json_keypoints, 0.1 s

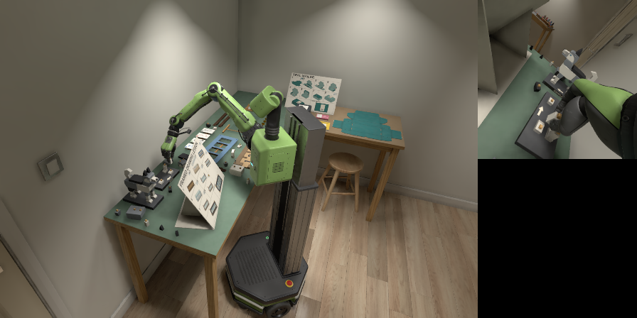R 509 -359 111, 11 4 -99, 58 81 9, 5, tips 15 32 124, 16 58 126, 7 45 63, -10 43 56. Base. Camera 540 1065 1072, -25 -79 -57, -96 29 2
{"arm": {"points": [495.7, -363.4, 229.7, 501.8, -369.0, 109.4, 516.1, -349.1, 111.7], "thumb": [15.2, 31.7, 124.2], "index": [15.8, 57.6, 125.7], "middle": [6.8, 45.0, 62.7], "ring": [-9.9, 42.6, 56.0]}, "base": [0.0, 0.0, 0.000]}

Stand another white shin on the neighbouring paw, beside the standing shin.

{"arm": {"points": [496.0, -361.5, 229.2, 504.0, -366.8, 109.2, 515.5, -350.6, 110.9], "thumb": [16.8, 43.7, 121.0], "index": [17.8, 45.7, 122.3], "middle": [6.8, 45.1, 62.7], "ring": [-9.9, 42.6, 55.9]}}
